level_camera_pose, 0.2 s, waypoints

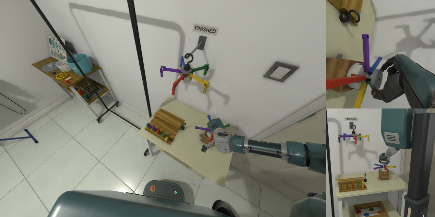R 333 618 308, 62 74 25, -37 0 93, 32, tips 15 15 124, 15 79 125, 7 45 63, -10 42 56, -22 42 51. Base. Camera 788, 0 80 60, 100 0 0
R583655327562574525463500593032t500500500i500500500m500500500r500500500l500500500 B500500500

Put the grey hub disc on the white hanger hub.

R583656327562574525463500593016t501513498i502486498l501500500
